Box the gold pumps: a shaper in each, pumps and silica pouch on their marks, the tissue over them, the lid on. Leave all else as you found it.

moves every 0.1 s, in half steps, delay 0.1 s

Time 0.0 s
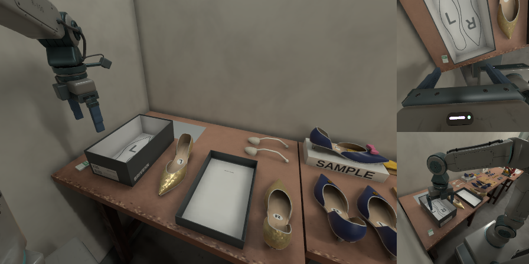C532 R425563367500600501580500440110e448487284

hold
E490499
E465495
E431490
E400485
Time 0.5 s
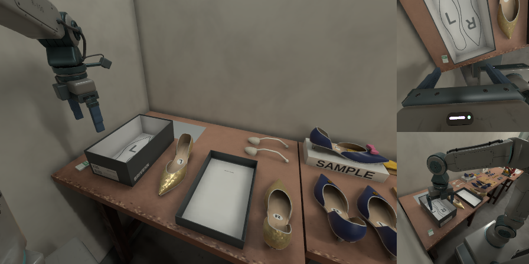C532 R425563367500600501580500440110e448487284

E382482
E381482
E400485
E433490
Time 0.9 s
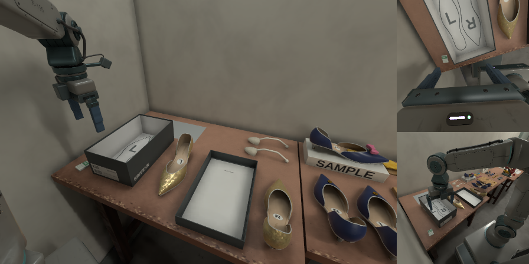C532 R425563367500600501580500440110e448487284

hold
hold
hold
hold
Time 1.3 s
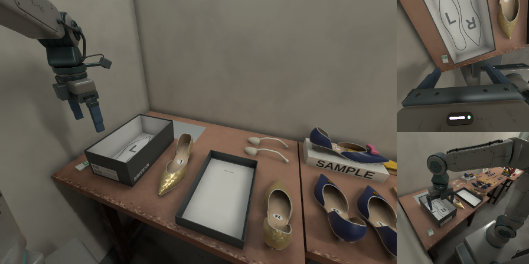C532 R425563367500600501580500440110e448487284

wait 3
R500494500e500494500
R500480500e500480500
R500464500e500464500
R500452500e500456500
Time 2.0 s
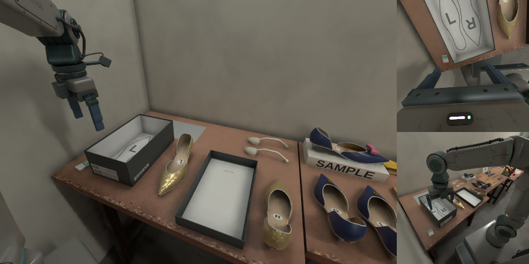C532 R425560367500600501580500440110e448483284

R500444500e500456497
R500450500e500458497
R501458499e500458500
R500460500e500458500
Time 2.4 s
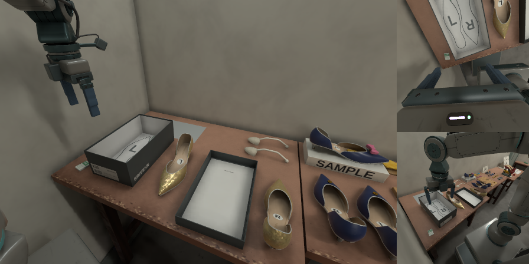C532 R424550367500600501580500440110e448476283

R500458500e500458500
R500458500e500458500
R501458499e500458500
R500466500e501458501
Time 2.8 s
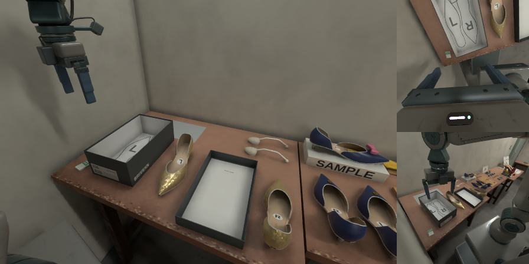C532 R425541367500600501580500440110e448467283

R500480500e500466503
hold
hold
hold
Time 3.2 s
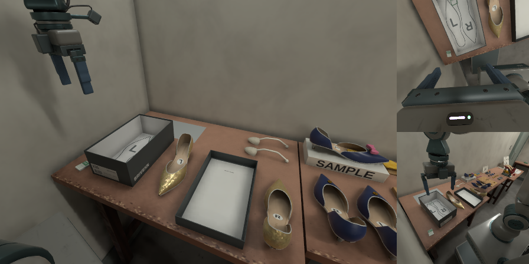C532 R424537367500600501580500440110e448461284

hold
hold
B503500505
B511500519
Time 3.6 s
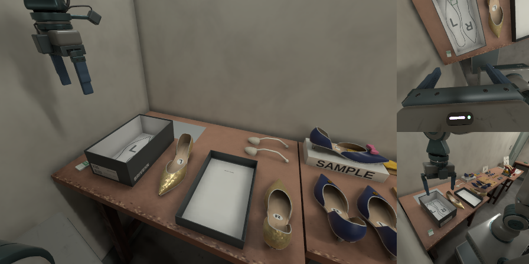C532 R425536367500600501580500440110e448461284

B522501538
R500500503 B530501553
R499500501 B532502556
B527501548
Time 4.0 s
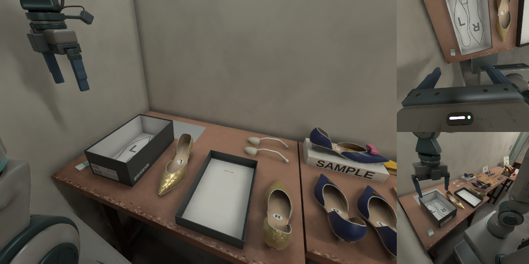C532 R416536374500600501587500451110e450461294

B518501531
B507500511
R502500499
hold
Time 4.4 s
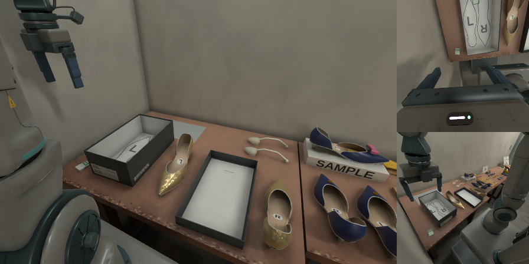C532 R411536376500600501590500456110e450461299

hold
hold
R502498499
hold
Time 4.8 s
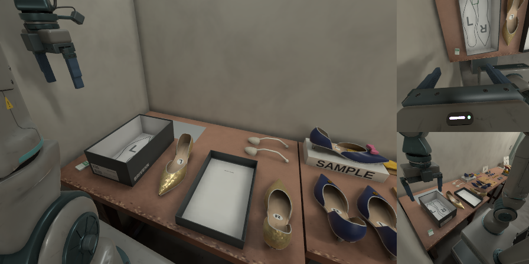C532 R412536376500600501590500456110e450461298

hold
hold
R526508502500492500460
R557518505500484500460
R584526506500478500460
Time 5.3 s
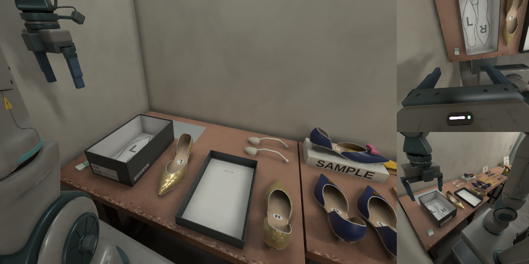C532 R415538376500600501591500460095e451461297

R599530508500472500460
R605534509500470500466
R608534510500470500500
R607534508500470500500
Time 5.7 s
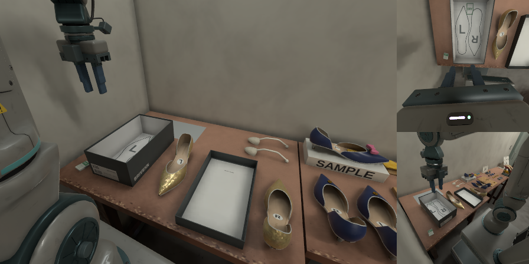C532 R436544378500600501598500479036e454460295

R607532508500470500500
R605534509500468500500
R606534511502468499500
R608534510502470499500
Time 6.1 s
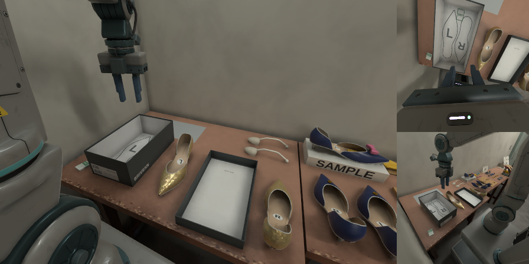C532 R458551380499600501600501501036e457461299

R607532508500470500500
R605534509500470500500
R606534511500470500500
R606534511502468499500
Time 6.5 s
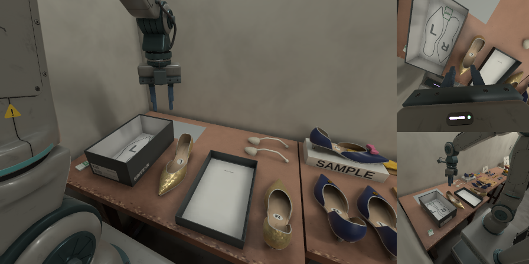C532 R478558382499600501598501520036e462462304

R607534508502468499500
R605534509502470499500
R605534509500470500500
R606534511500470500500
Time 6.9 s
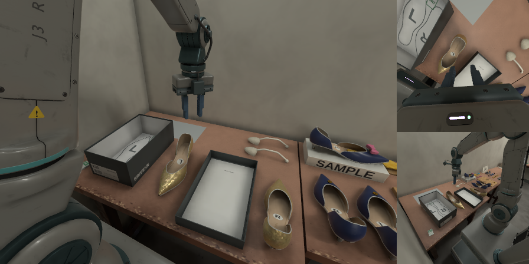C532 R504566384499600501590500545036e474467314

R608534510502470499500
R607534508502470499500
R605534509500470500500
R606534511500468500500
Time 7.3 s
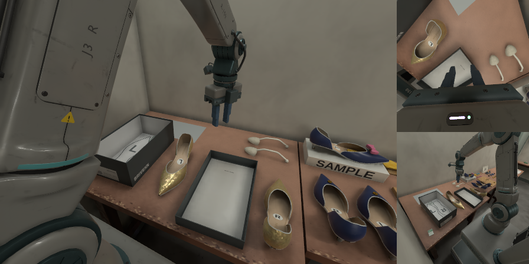C532 R527573386499600501577501563036e488475321

R606534511502468499500
R605534509502470499500
R605534509502470499500
R606534511502470499500
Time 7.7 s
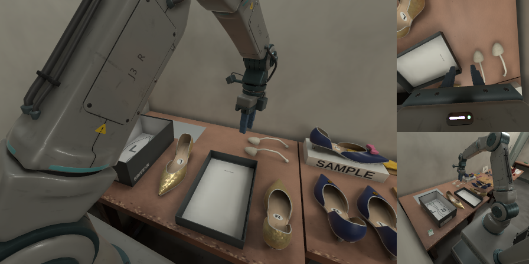C532 R549580388499600500561501579036e503486326

R600534510502472499500
R582528508502476499500
R559518506500482500500
R531508503
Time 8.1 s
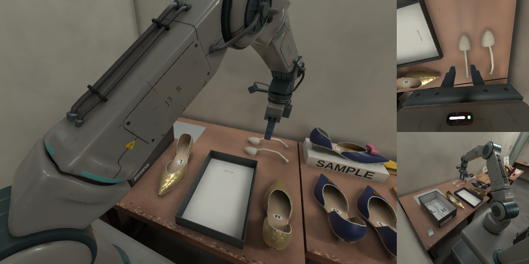C532 R569587390498600500544500590036e515498329

R513504501
R503500501501498497500
hold
R500500500500500500500
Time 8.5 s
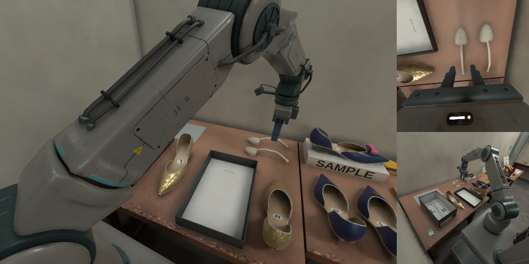C532 R572588390499600500542500591036e516500329

R500500500
hold
R500504500
R499522498500504500500
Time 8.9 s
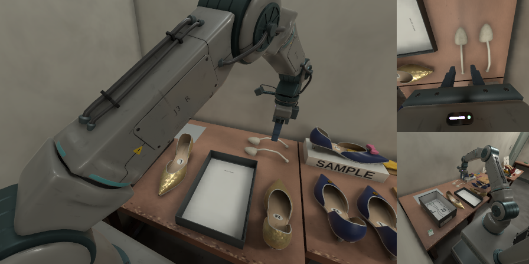C532 R572588390499600500542500591036e516500329

R499544496500506500500
R501560494500506500500
R501562494500504500500
R499554496
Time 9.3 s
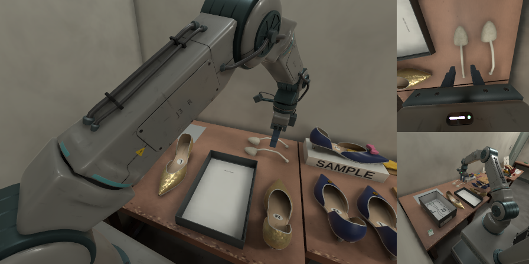C532 R572597389499600500545500589036e518504331

R500540500
R498524501
R498512501
hold
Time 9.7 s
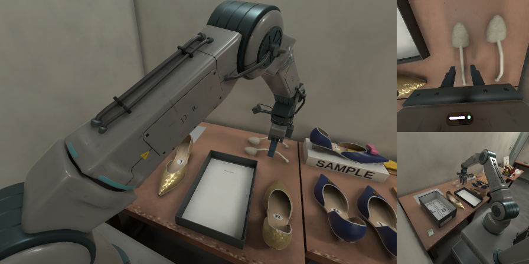C532 R572605389499600500546500589036e519506332

hold
R500500500500502500464
hold
hold
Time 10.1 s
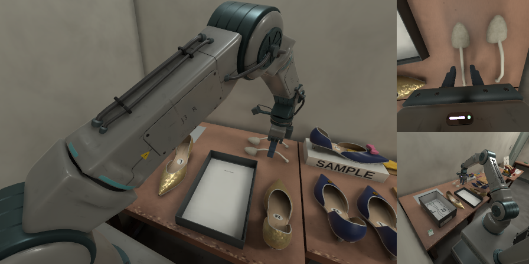C532 R572605389499600500546500589006e519506332

hold
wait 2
R500476500
R499450496500502500500
R494434477499514498500
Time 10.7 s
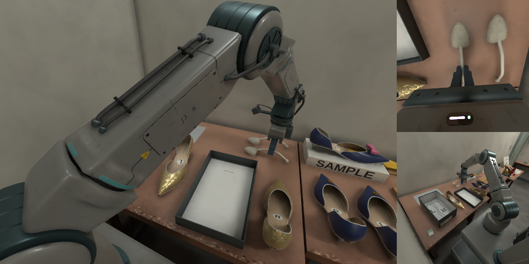C532 R572604389499600500546500589005e519506332

R487438456496528498500
R480454431494542494500
R476474415491554494500
R472484408491560494500
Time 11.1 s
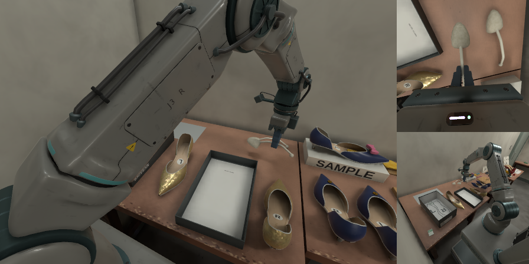C532 R569591378502600498566501575005e510491325

R473484405491560494500
R473482405491560497500
R471484406491560497500
R471484406489560498500
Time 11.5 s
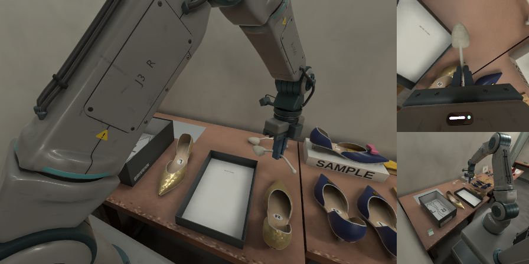C532 R563588358503600491592501539005e501481319

R471484406489558498500
R469484407490558499500
R468484409488560501500
R468482409489560502500
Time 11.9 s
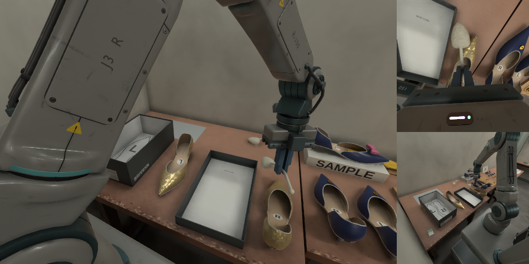C532 R556585339498599484600501496005e495474313

R470484412489556502500
R475488427491546501500
R483492449493534500500
R491494472496520501500
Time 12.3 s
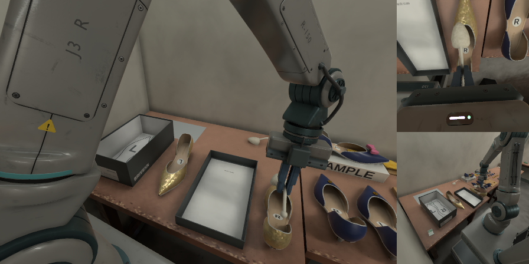C532 R551582323491597480593501462005e491471309

R496496486498508501500
hold
hold
R501500502500500500500
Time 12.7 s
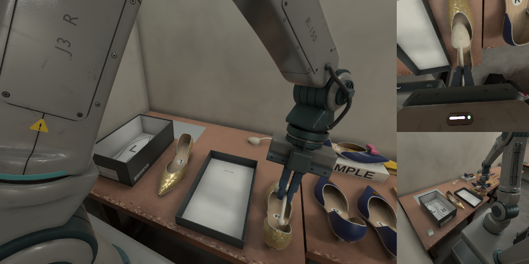C532 R550581319489597479589500454005e491471308

hold
R501502502498500501500
R506508501486500507500
R511514505471498515500
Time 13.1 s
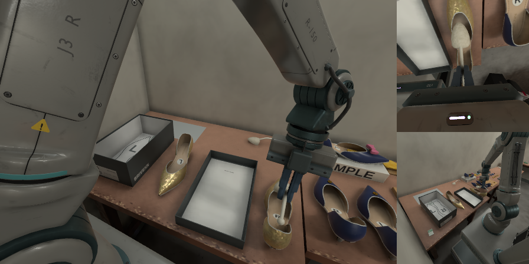C532 R550582319487596475589500453005e492472310

R515522512465498519500
R514528514465498519500
R511534517476498511500e536554560
R509540518492500503500
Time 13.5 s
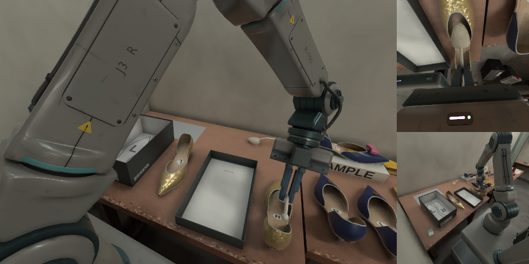C532 R553587322476585453589500455006e502484324

R507540517512500492500
R503540512523500487500
R499532506527500487500
R498524504525500488500
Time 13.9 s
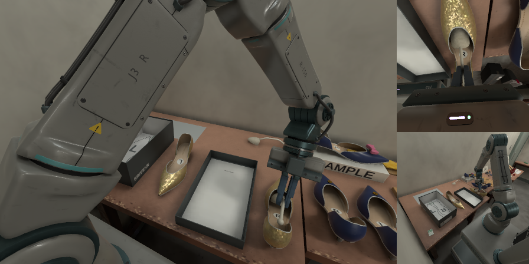C532 R554595325481591462589500455005e503485324

R499516503519500492500
R501510502513500494500
R501510502510500493500
R500510500508500494518
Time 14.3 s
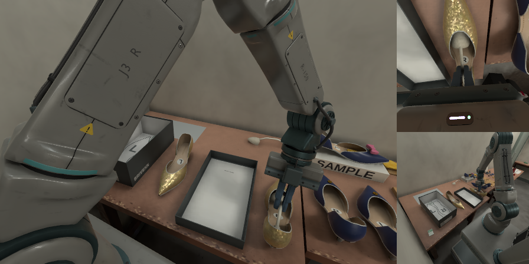C532 R554599325487596475589500455005e502481319

R500506500506500498500
hold
hold
hold
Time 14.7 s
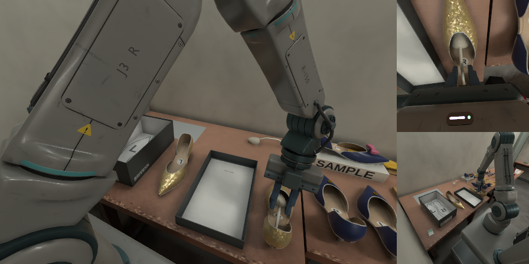C532 R554599325488597477589501455023e502481318

hold
R502474506
R504448514500502500500
R511436531502512499500
R517442551504524499500
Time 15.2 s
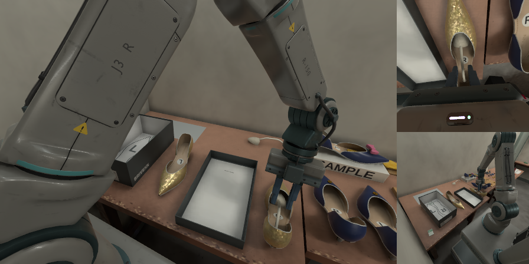C532 R554592327488597478588500453023e499478317

R525466577506538501500
R530490595508550502500
R533506606509556503500
R534506608510556501512
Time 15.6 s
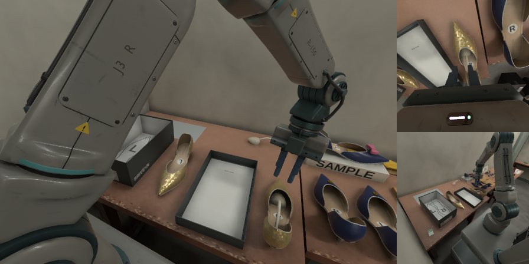C532 R559586341483597486574503433023e501481320

R535504609511556498500
R536504608511556498500
R538504607511556498500
R538504607511556498500
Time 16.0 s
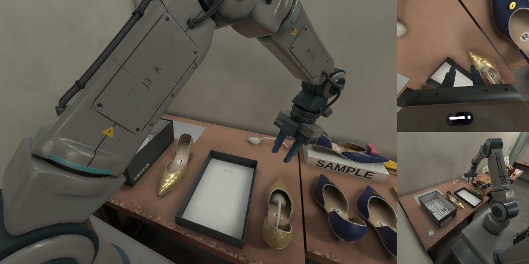C532 R567587367480598502537509407035e509494331

R538504607509556496500
R540504606510556493500
R541504607510556493500
R539504601510554493500
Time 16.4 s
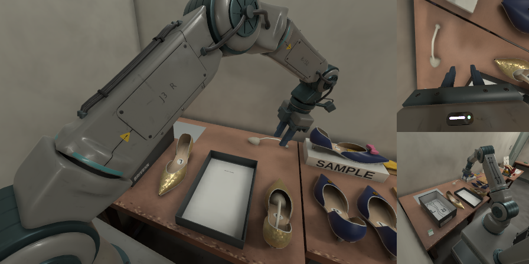C532 R574587387485598514502515401035e511501337

R533504581507542496500
R522502558504530495500
R514502532502518496500
R507500514503508498500
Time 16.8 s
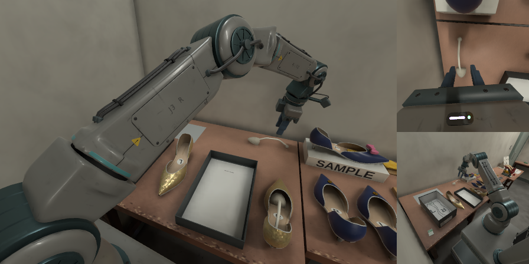C532 R580588405494597522472519406035e513512343

hold
hold
hold
hold
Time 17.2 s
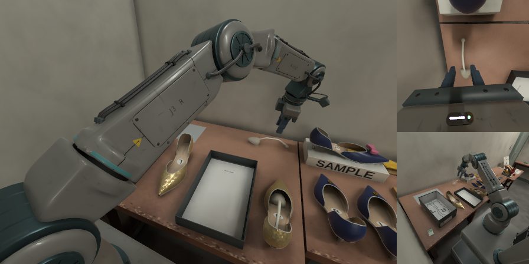C532 R581588406495597523469521407035e513513344

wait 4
R498522504
R495544511500502500500
R493560514
R494560516
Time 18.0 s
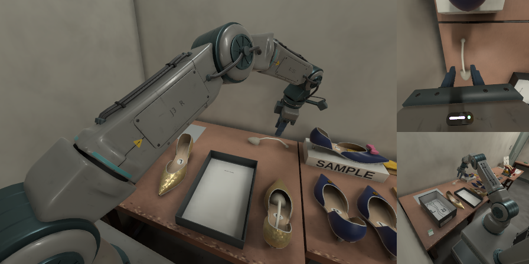C532 R581594408496597524468521407035e513516345

R496550512
R498538508
R499522506
R499512503
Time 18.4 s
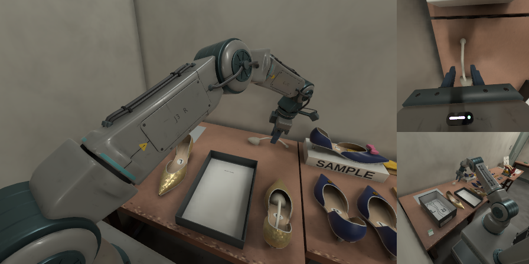C532 R580604410495597524468521408035e514521347

hold
R500500500
R500500500500500500464
hold
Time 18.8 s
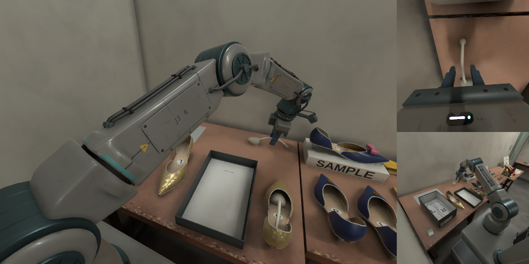C532 R580605411496597524468521408035e515522347

hold
hold
hold
hold
R501470494
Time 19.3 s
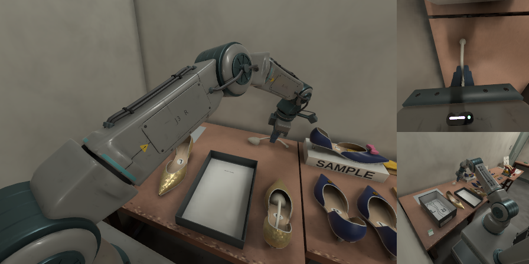C532 R580605411495597524468521408005e515522347

R499440488
R489412488499494498500
R472410487499484496500
R438434484500468493500e443414487
